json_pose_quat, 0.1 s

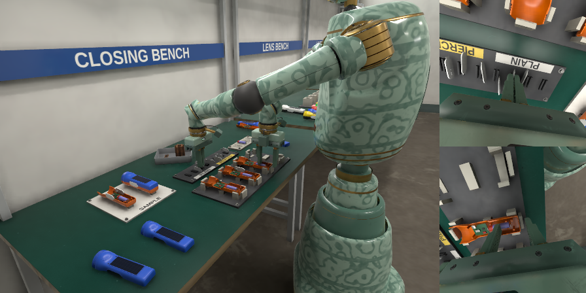R 321 100 45, 2 0 -100, -94 35 -1, 50. L 579 114 30, 0 0 -100, 36 93 0, 1. Base. Camera 248 1013 452, 25 -90 -35, -97 -25 -5
{"right": {"position": [0.321, 0.100, 0.045], "rotation": [0.008, -0.570, 0.821, -0.003], "gripper": 0.050}, "left": {"position": [0.579, 0.114, 0.030], "rotation": [0.001, -0.184, -0.983, 0.000], "gripper": 0.001}, "base": [0.000, 0.000, 0.000]}

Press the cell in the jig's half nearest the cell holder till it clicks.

{"right": {"position": [0.321, 0.100, 0.044]}, "left": {"gripper": 0.000}}
